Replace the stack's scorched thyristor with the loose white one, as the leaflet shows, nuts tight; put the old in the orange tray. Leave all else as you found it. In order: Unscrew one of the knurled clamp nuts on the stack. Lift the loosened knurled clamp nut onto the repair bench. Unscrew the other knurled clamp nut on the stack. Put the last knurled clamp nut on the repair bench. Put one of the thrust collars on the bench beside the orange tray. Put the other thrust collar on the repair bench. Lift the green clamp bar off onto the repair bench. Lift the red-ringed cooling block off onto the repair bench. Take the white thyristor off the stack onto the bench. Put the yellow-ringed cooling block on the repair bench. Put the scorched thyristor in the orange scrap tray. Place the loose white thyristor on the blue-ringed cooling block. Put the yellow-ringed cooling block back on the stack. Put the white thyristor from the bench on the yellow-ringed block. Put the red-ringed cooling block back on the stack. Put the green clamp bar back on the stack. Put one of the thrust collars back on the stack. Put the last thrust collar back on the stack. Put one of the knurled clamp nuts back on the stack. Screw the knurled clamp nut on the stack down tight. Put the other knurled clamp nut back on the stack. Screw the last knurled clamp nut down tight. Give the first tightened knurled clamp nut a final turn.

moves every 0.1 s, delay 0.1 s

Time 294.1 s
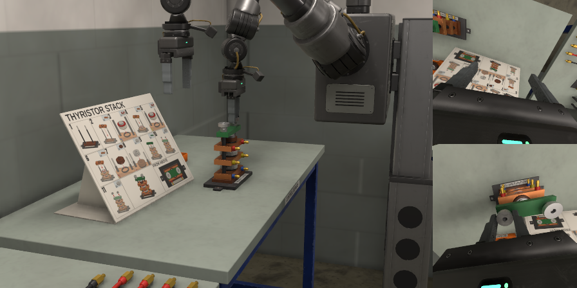C513 R511578674500600500462500408033e535462710 L475544593500600500469500405110e504461538

R500500500500560500500
R500500500500560500500
R500500501500559500500e498505507
R500500501500560500500
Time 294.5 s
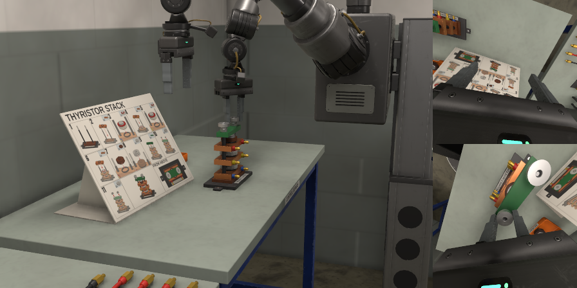C513 R511579674500600500407500464033e533466715 L475544592500600500469500405110e504461539

R500500501500561500500
R500500501500560500500e497506506
R500500501500559500500
R500500501500560500500
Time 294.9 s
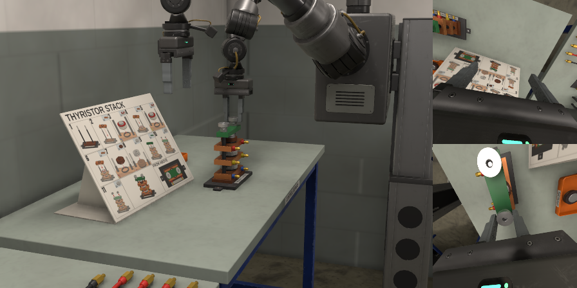C513 R511579674500600500410500543033e532468718 L475544592500600500469500405110e504461539

R500500501500560500500e498506505
R500500501500560500500
R500500501500560500500
R500500500500560500500
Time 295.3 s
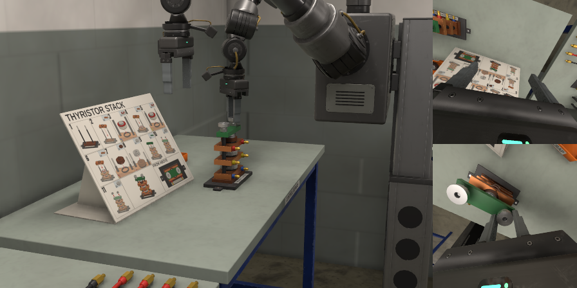C513 R511579674500600500469500595033e531470720 L475544592500600500469500405110e504461539

R500500500500560500500e498506503
R500500500500560500500
R500500500500560500500
R500500500500560500500e498506504
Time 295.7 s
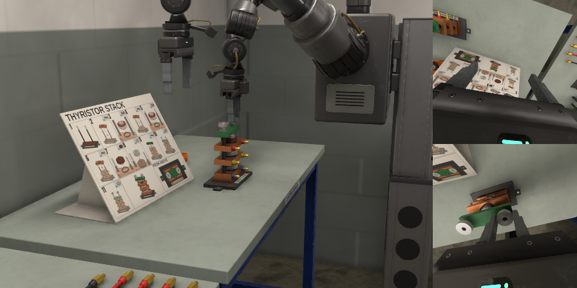C513 R511579674500600500548500588033e530473722 L475544593500600500469500405110e504461539

R500500500500560500500
R500500500500560500500
R500500500500561500500e498506504
R500500500500559500500
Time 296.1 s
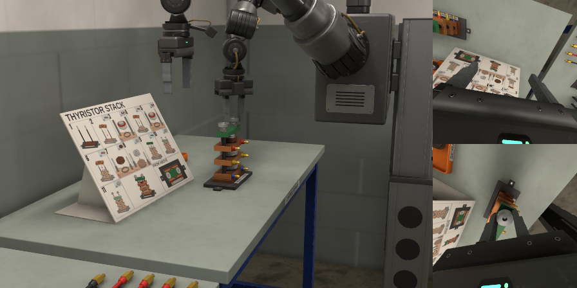C513 R511579674500600500597500526033e529476724 L475544593500600500469500405110e504461539

R500500500500559500500
R500500500500560500500e498505504
R500500500500561500500
R500500500500560500500
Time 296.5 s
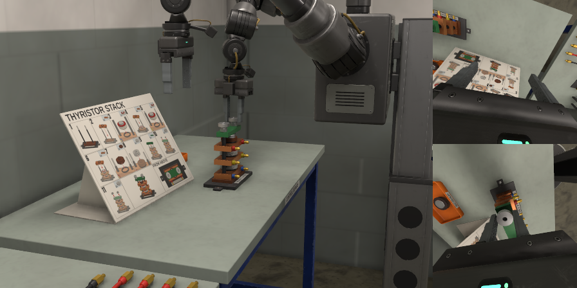C513 R511579674500600500585500448033e528479725 L475544593500600500469500405110e504461539

R500500500500560500500e498507505
R500500500500551500510
R500500500500530500508
R500500500499511500500
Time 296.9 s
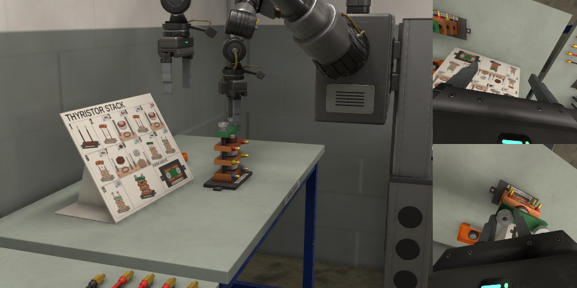C513 R511579674500600500528500404043e528481726 L475544593500600500469500405110e504461539

hold
R501500500500491500500
R501500500500471500500e501495496
R500500500500453500500
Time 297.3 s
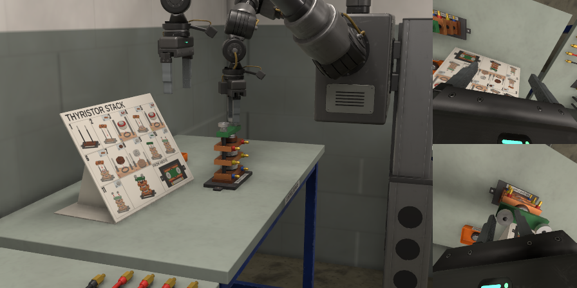C513 R511579674500600500531500405041e527482727 L475544593500600500469500405110e504461539

R500500500500443500500
R500500500500442500500e502493496
R500500500500442500500
R500499501500442500500
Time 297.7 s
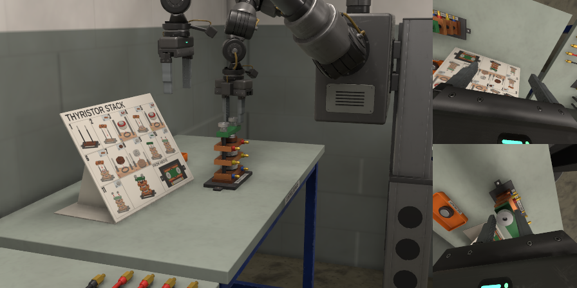C513 R511579674500600500588500452041e528479726 L475544593500600500469500405110e504461539

R501500500500442500500e502494496
R500500501500442500500
R500500500500441500500e503492495
R500499500500441500500
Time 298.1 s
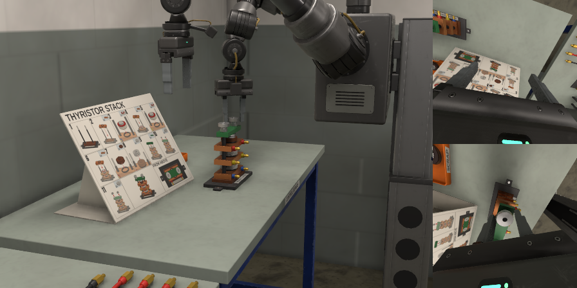C513 R511579674500600500596500528041e529477724 L475544593500600500469500405110e504461539

R501500500500441500500
R500500500500441500500e502492495
R500500500500441500500
R500499500500442500500
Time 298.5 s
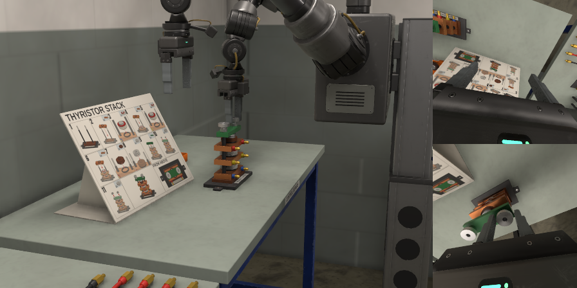C513 R511579674500600500547500589041e530474722 L475544593500600500469500405110e504461539

R500500500499442500500e503493496
R500500500499443500500
R500500500500442500500
R501500500500442500500
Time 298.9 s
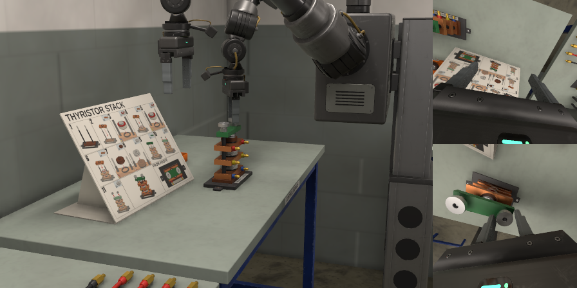C513 R511579674500600500470500595041e531471720 L475544593500600500469500405110e504460539

R500499500500442500500e503493495
R500499500499441500500
R500500500500441500500e504492494
R500500500500442500500
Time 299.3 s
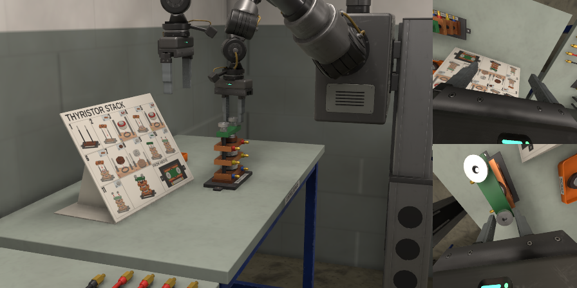C513 R511579674500600500411500545041e532469718 L475544592500600500469500405110e504461539

R500500500500442500500
R500500500500442500500e503493494
R501500500500442500500
R500499500500442500500
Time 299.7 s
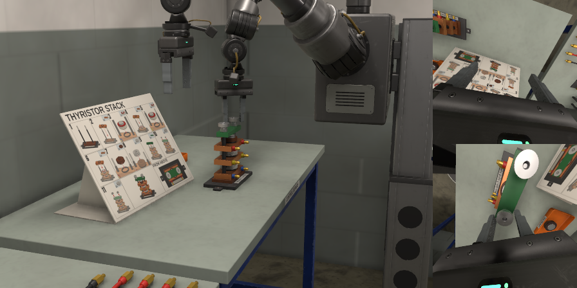C513 R511579674500600500405500469041e533467716 L475544593500600500469500405110e504461539

R500499500500442500500e503494494
R500500501500450500500
R501500501500470500500
hold
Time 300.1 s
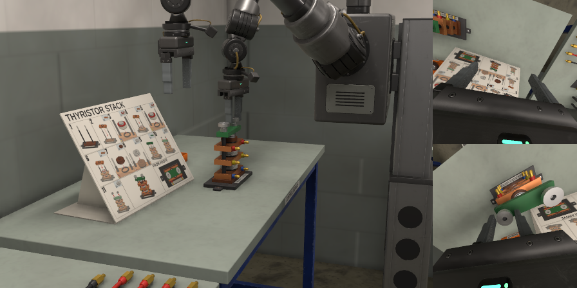C513 R511579674500600500449500414041e534464713 L475544593500600500469500405110e504461539

R500500500
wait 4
R500500500
hold
hold
R500500500500500500460
hold
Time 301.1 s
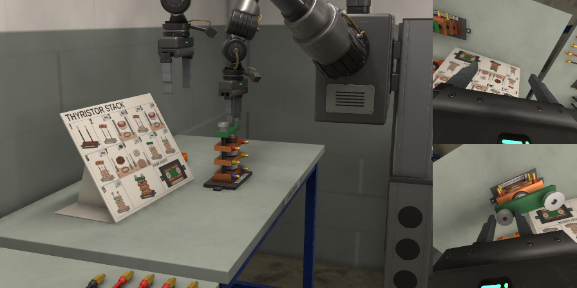C513 R511579674500600500453500412041e534464713 L475544593500600500469500405110e504461539

hold
hold
R500500501500508500500
R500500501500527500500e499501502
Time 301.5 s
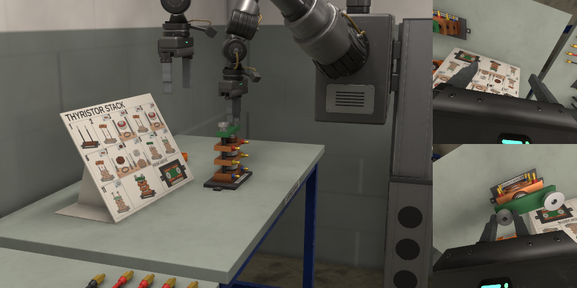C513 R511579674500600500452500412033e534464713 L475544593500600500469500405110e504461539

R500500501500546500500
R500500500500555500500
R500500500500556500500e497506507
R500500500500556500500
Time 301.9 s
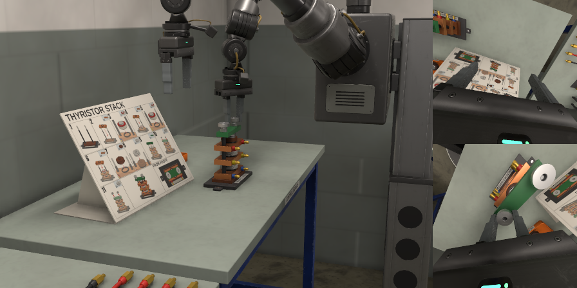C513 R511579674500600500411500454033e533466715 L475544593500600500469500405110e504461539

R500500500500554500500e498505506
R500500500500546500500
R499500500500539500500
R499500500500536500500e499503503
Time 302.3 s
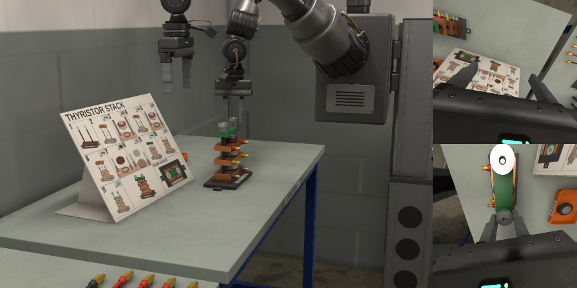C513 R511579674500600500402500520033e532468717 L475544593500600500469500405110e504461539

R499500500500535500500
R499500500500535500500
R499500500500535500500
R499500500500535500500e499502503
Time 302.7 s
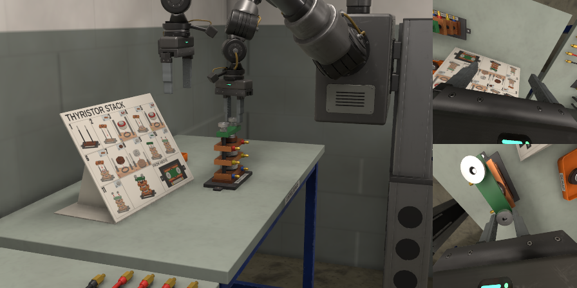C513 R511579674500600500422500563033e532470718 L475544593500600500469500405110e504461539

R499500500500535501500
R499500500500535501500
R499500501500535500500
R499500501500535500500
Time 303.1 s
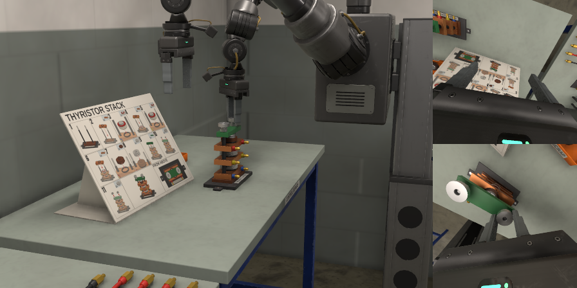C513 R512579674500600500460500592033e531471720 L475544593500600500469500405110e504461539

R499500501500535500500e499502502
R499500501500535501500
R499500501500535501500
R499500501500535500500
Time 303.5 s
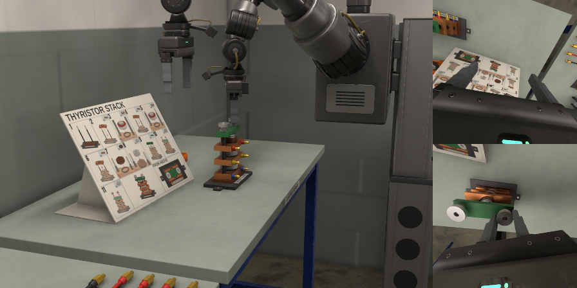C513 R512579674500600500506500600033e530472721 L475544592500600500469500405110e504461539

R499500501500535500500
R499500501500536500500e499502502
R500500501500536500500
R500500501500535500500
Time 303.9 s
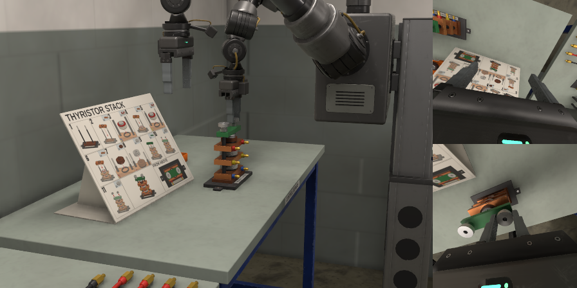C513 R511579674500600500551500586032e530474723 L475544593500600500469500405110e504461539

R500500501500535500500
R500500501500535500500
R500500501500535500500
R500500501500535500500e500502500
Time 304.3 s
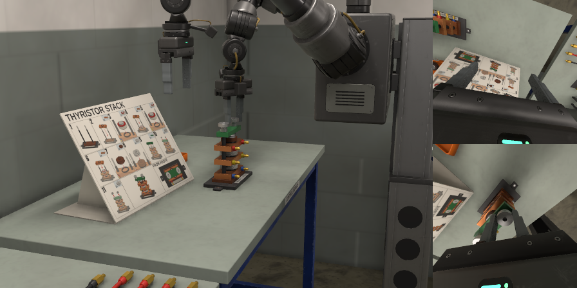C513 R511579674500600500585500553032e529476724 L475544592500600500469500405110e504461539

R500500501500535500500
R500500501500536500500
R499500501500533500500
R499500501500524500500
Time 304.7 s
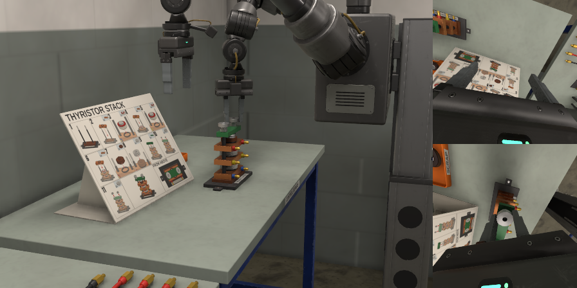C513 R511579674500600500600500509033e529477725 L475544592500600500469500405110e504461539

R500500500500497500500
hold
hold
hold
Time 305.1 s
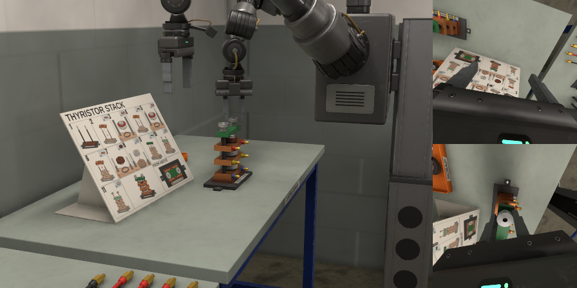C513 R511579675500600500600500506033e529478725 L475544593500600500469500405110e504461539

hold
R500500499500507500500
R500500500500515501500
R500500500500520501500
R500500499500521500500
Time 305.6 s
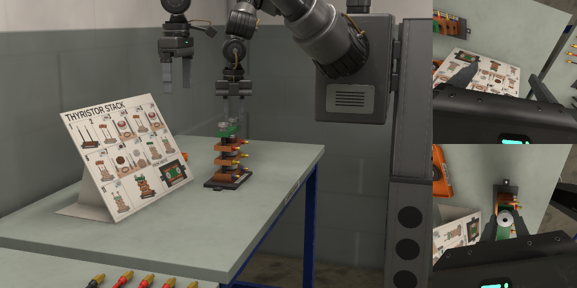C513 R511579675500600500600500495033e529478725 L475544593500600500469500405110e504461539

R500500500500522500500e500500500
R500500500500522500500
R500500500500521500500
R500500500500519500514
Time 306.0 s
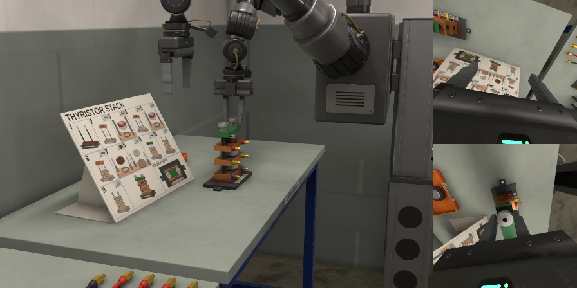C513 R511579674500600500595500468033e528478725 L475544593500600500469500405110e504461539

R499500500500513500500
hold
hold
R501500500500501500500
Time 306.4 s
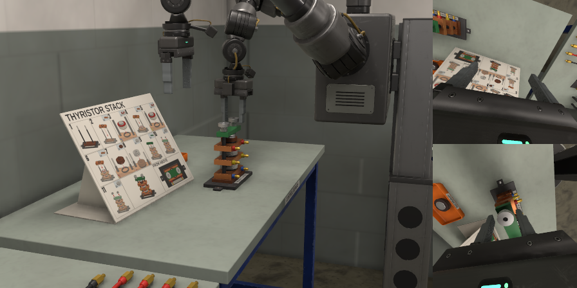C513 R511579674500600500589500454048e528479726 L475544593500600500469500405110e504461539

hold
hold
hold
R500491501
R500481501500499500500
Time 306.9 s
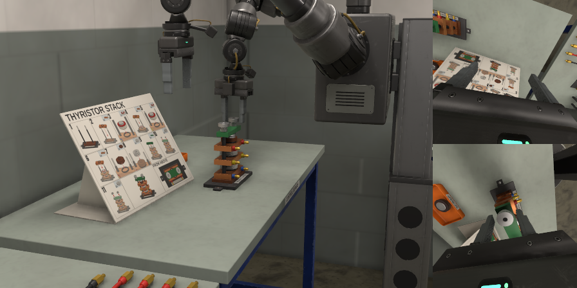C513 R511579674500600500589500454048e528479726 L475544593500600500469500405110e504461539

R499472500500494500500
R500471497500487500500
R499479494500474500500e509481494
R498490492500463500500e505487490
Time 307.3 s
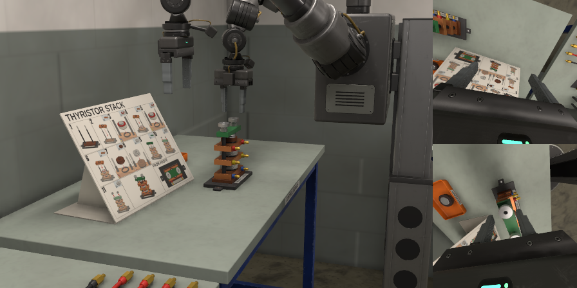C513 R511570674500600500592500461048e532473726 L475544593500600500469500405110e504461539

R497497491500455500500e501492488
R497500491500454500500e500495488
R496500491500454500500
R497500491500454500500
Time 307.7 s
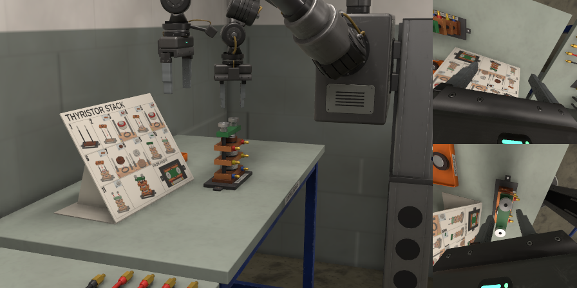C513 R510567671500600500599500515048e533469722 L475544592500600500469500405110e504461539

R497499491500454500500
R497500491500453500500e500494487
R497500491500453500500e501493486
R497500491500453501500e501493486
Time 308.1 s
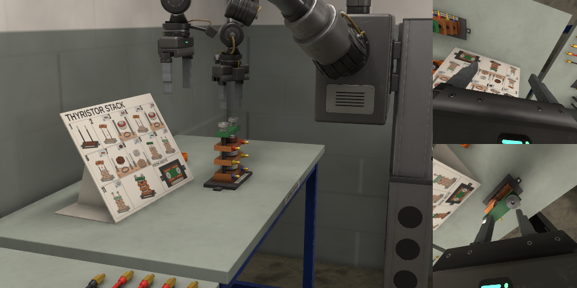C513 R509567667500600500571500570048e533468718 L475544593500600500469500405110e504461539

R497500491500454501500e501495487
R497500491500454500500e501495487
R497500491500454500500e502495487
R497499491500453500500
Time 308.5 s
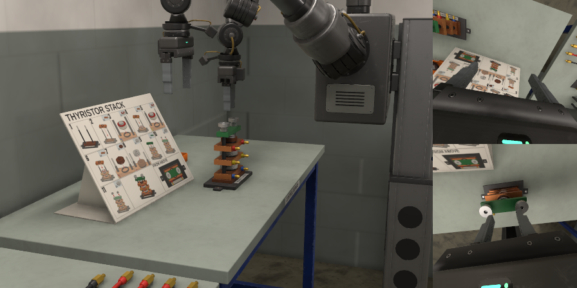C513 R508567664500600500516500599048e533465712 L475544593500600500469500405110e504461539

R497499491500454500500
R497500491500454500500
R497500491500454500500
R497500491500454500500e503493485
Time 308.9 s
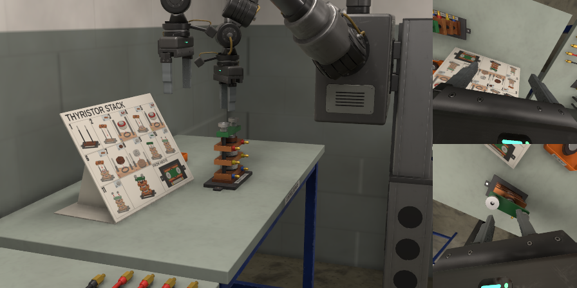C513 R506567660500600500454500589048e534463707 L475544593500600500469500405110e504461539

R497500491500453500500e504492484
R497500491500454500500e504493485
R497500490500454500500e504495486
R497500491500454500500e504496486
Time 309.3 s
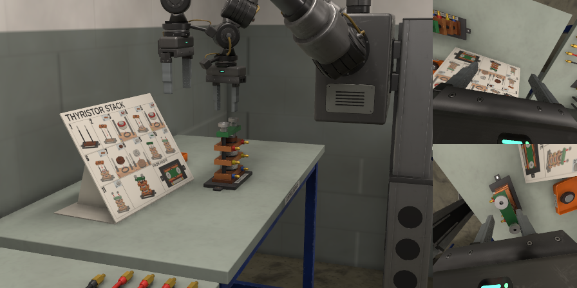C513 R505567657500600500410500544048e535461701 L475544593500600500469500405110e504461539

R497504492500457500500e499502491
R498509493500463500500e493508495
R499518496500476500500e488514498
R499524498499488500500e486519501
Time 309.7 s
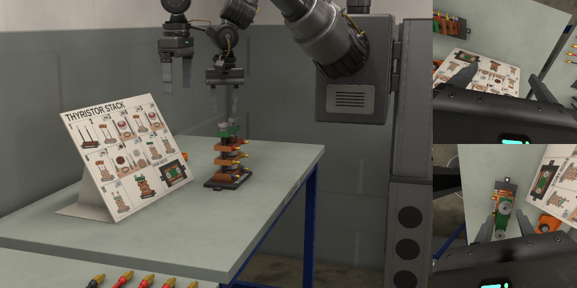C513 R504569653500600500401500488048e535462696 L475544592500600500469500405110e504461539

R500524500500496500500e485523504
R500520500
R500511500
hold
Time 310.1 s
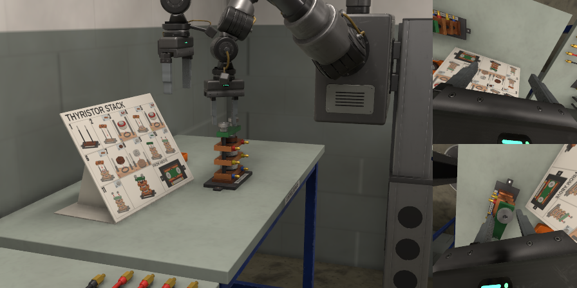C513 R504578653500600500403500477048e529469697 L475544593500600500469500405110e504461539

hold
hold
hold
R500500500500500500460
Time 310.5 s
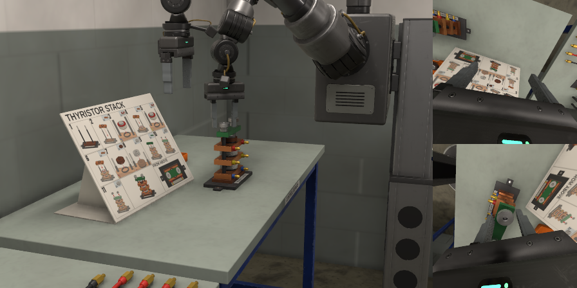C513 R504579653500600500403500477048e529470697 L475544593500600500469500405110e504461539

R500500500500502500460
R500499500500513500460
R500499500499526500500
R500500500499534500500
R500501501500536500462
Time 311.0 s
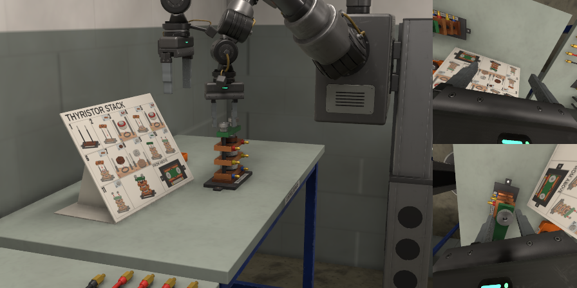C513 R504579652500600500400500493038e528471698 L475544592500600500469500405110e504461539

R500501501500535500500
R500501501500535500500
R500501501500536500500
R500501501500536500500
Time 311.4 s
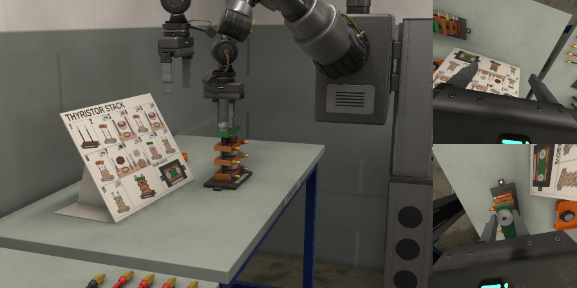C513 R504579652500600500408500540033e526474701 L475544592500600500469500405110e504461539

R500501501500536500500e497505502
R500500501500536500500
R500500501500536500500
R500500501500534500500
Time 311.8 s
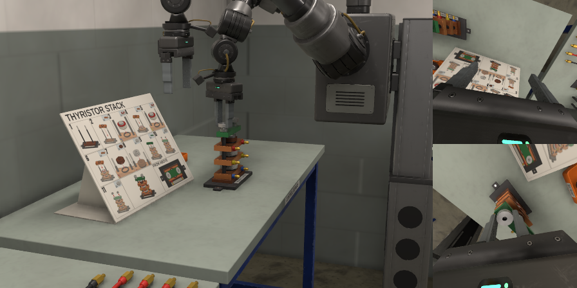C513 R504579652499600500437500578033e525476702 L475544593500600500469500405110e504461539

R500500501500527500500
R500500501500519500500
R500500501500513500500
R500500501500512500500
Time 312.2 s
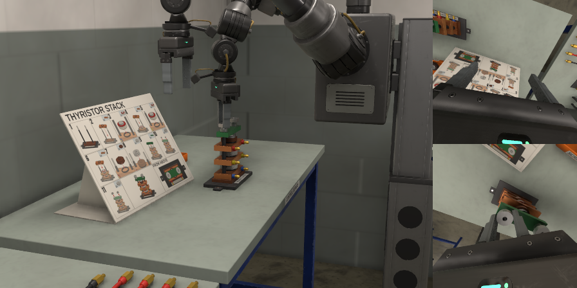C513 R504579652499600500470500595033e524479703 L475544592500600500469500405110e504461539

R500500501500512500500
R500500501500512500500
R500500501500512500500
R500500501500513500500
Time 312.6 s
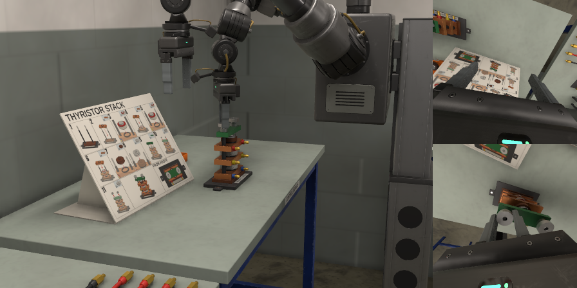C513 R504579652499600500485500599033e524480704 L475544592500600500469500405110e504461539

R500500501500513500500
R500500501500512500500
R500500501500512500500
R500500501500514500500
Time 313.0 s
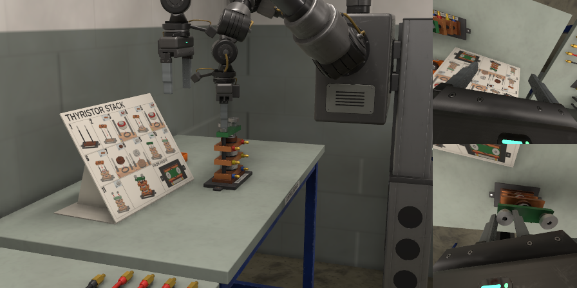C513 R504579652500600500502500600033e523481705 L475544592500600500469500405110e504461539

R500500501500521500500e499503501
R500500501500529500500
R500500501499535500500
R500500501499536500500
